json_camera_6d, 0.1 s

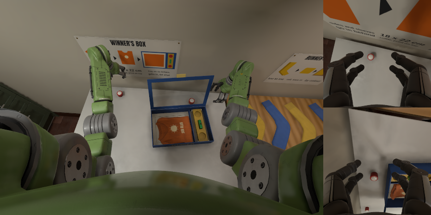R 360 -82 884, -21 44 87, 8 90 -44, 73, tips 18 -45 146, 18 45 146, -18 45 147, -18 -45 146. L -280 -202 815, -5 8 100, 99 -12 6, 64, tips 18 40 147, 18 -40 146, -18 -40 147, -18 40 147. Base. Camera 871, 0 -44 -90
{"right": {"position": [0.360, -0.082, 0.884], "rotation": [0.975, 0.021, 0.221, 0.080, 0.896, -0.438], "gripper": 0.073, "thumb": [0.018, -0.045, 0.146], "index": [0.018, 0.045, 0.146], "middle": [-0.018, 0.045, 0.147], "ring": [-0.018, -0.045, 0.146]}, "left": {"position": [-0.280, -0.202, 0.815], "rotation": [-0.125, -0.990, 0.069, 0.991, -0.121, 0.059], "gripper": 0.064, "thumb": [0.018, 0.040, 0.147], "index": [0.018, -0.040, 0.146], "middle": [-0.018, -0.040, 0.147], "ring": [-0.018, 0.040, 0.147]}, "base": [0.000, 0.000, 0.000]}

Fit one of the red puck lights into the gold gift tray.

{"right": {"position": [0.360, -0.083, 0.886], "rotation": [0.975, 0.020, 0.221, 0.081, 0.895, -0.439], "gripper": 0.074, "thumb": [0.018, -0.045, 0.146], "index": [0.018, 0.044, 0.146], "middle": [-0.018, 0.044, 0.147], "ring": [-0.018, -0.045, 0.146]}, "left": {"position": [-0.280, -0.203, 0.817], "rotation": [-0.124, -0.990, 0.071, 0.991, -0.120, 0.059], "gripper": 0.065, "thumb": [0.018, 0.039, 0.147], "index": [0.018, -0.040, 0.146], "middle": [-0.018, -0.040, 0.147], "ring": [-0.018, 0.040, 0.147]}, "base": [-0.001, 0.000, 0.000]}
